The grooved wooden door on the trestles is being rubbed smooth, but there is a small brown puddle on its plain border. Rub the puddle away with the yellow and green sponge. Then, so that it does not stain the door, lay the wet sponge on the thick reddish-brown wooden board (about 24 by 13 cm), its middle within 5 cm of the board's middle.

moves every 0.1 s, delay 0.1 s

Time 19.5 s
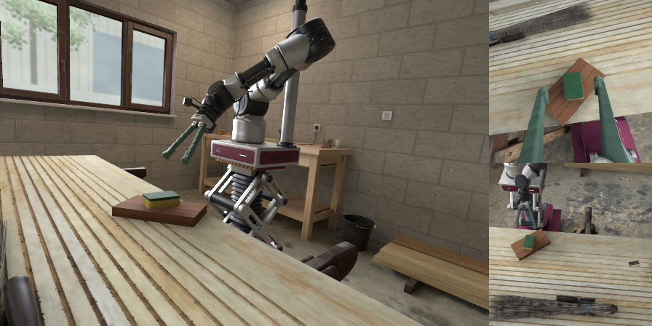C508 R447530446456579458430499571096e551428472

done
